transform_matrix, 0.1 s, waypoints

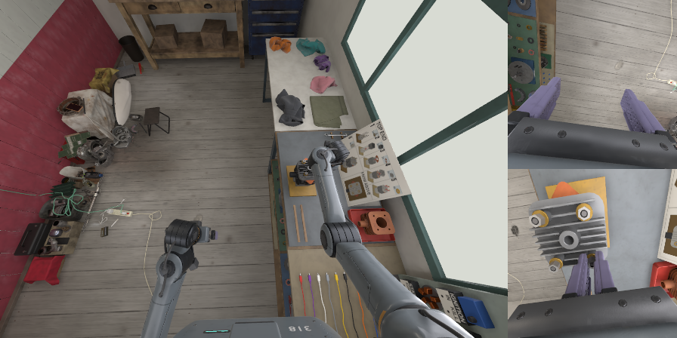R 535 -331 226, 0 0 -100, 5 -100 0, 12. L 251 200 288, 0 0 -100, 0 100 0, 94. Base. Head -2 66. Camera 219 -2 1008, 40 -1 -92, -3 -100 0
right matrix: 0.999 0.053 0.000 0.535 0.053 -0.999 0.002 -0.331 0.000 -0.002 -1.000 0.226; gripper: 0.012
left matrix: -1.000 0.000 0.000 0.251 0.000 1.000 0.000 0.200 0.000 0.000 -1.000 0.288; gripper: 0.094
base: 0.000 0.000 0.000
head: -0.027 1.157

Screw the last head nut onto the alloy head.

right matrix: 0.984 -0.177 0.000 0.535 -0.177 -0.984 -0.005 -0.332 0.001 0.005 -1.000 0.226; gripper: 0.022
base: 0.000 0.000 0.001
